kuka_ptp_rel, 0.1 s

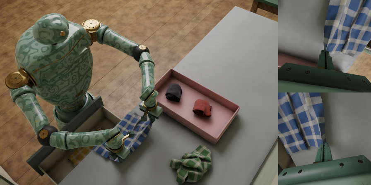R joints 91 19 -74 63 109 -114 -15, 646 -153 864, 6 -1 -100, 100 7 6, 2. L joints 93 17 -79 66 111 -113 0, 629 111 865, 6 2 -100, -99 -8 -6, 2. Torso joints 231. Base. Camera 1081 -421 2047, -42 42 -80, 76 65 -6

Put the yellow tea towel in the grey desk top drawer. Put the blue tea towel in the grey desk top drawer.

R: PTP_REL {A1 1.20, A2 1.03, A3 -0.12, A4 2.32, A5 1.17, A6 -1.15, A7 1.99}
R: GRIP(0.1)
L: PTP_REL {A1 1.41, A2 0.43, A3 -0.24, A4 1.76, A5 1.19, A6 -1.25, A7 2.07}
L: GRIP(1.3)
